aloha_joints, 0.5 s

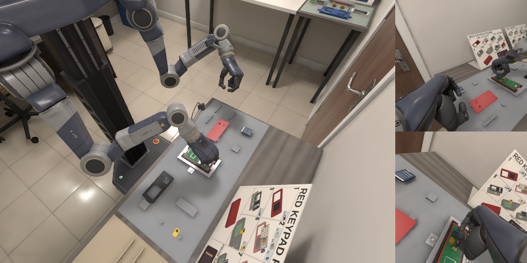R joints 3 33 -56 87 -2 -83 53, 500 25 41, 0 0 -100, 100 2 0, 0, tips 17 41 106, 19 50 107, 7 45 61, -10 42 55, -22 41 50. L joints 47 15 1 105 59 -104 -28, 411 296 137, 8 -52 -85, -96 19 -21, 6, tips 18 -32 106, 18 -62 108, 6 -43 74, -10 -40 66, -21 -39 59. Torso joints 615. Base. Camera 685 -276 736, -34 45 -82, 81 58 -2
[0.815, 0.260, 0.020, 1.830, 1.028, -1.820, -0.485, 0.06, 0.018, -0.032, 0.106, 0.018, -0.062, 0.108, 0.006, -0.043, 0.074, -0.010, -0.040, 0.066, -0.021, -0.039, 0.059, 0.046, 0.575, -0.975, 1.515, -0.042, -1.444, 0.926, 0.00, 0.017, 0.041, 0.106, 0.019, 0.050, 0.107, 0.007, 0.045, 0.061, -0.010, 0.042, 0.055, -0.022, 0.041, 0.050, 0.615, 0.000, 0.000, 0.000]

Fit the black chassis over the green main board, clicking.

[0.815, 0.259, 0.020, 1.831, 1.028, -1.819, -0.485, 0.06, 0.018, -0.032, 0.106, 0.018, -0.062, 0.107, 0.006, -0.043, 0.075, -0.010, -0.040, 0.066, -0.021, -0.039, 0.059, 0.085, 0.564, -0.968, 1.597, -0.035, -1.501, 0.883, 0.00, 0.016, 0.035, 0.107, 0.019, 0.057, 0.109, 0.007, 0.045, 0.065, -0.010, 0.043, 0.057, -0.021, 0.040, 0.051, 0.615, 0.000, 0.000, 0.000]
